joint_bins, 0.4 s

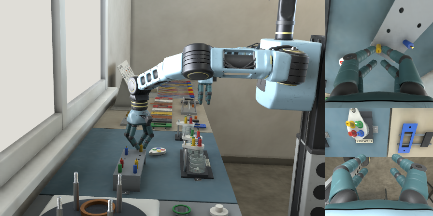R joints 110 100 -110 135 -93 91 -59, 320 -356 971, 0 0 -100, 9 -100 0, 55, tips 18 -35 131, 19 35 131, -19 36 131, -19 -35 131. L joints 94 14 -118 67 -75 67 84, 551 81 878, 0 0 -100, 82 57 0, 9, tips 19 12 132, 19 -13 131, -19 -12 131, -19 12 131. Torso joints 714. Base. Camera 325 1374 1313, 11 -97 -22, -99 -12 3

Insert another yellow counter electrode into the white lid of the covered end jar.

128 128 128 128 128 128 128 125 128 128 128 128 128 128 128 128 128 128 128 128 138 132 131 135 131 136 130 0 128 124 126 128 133 126 128 133 126 128 122 126 128 128 128 128
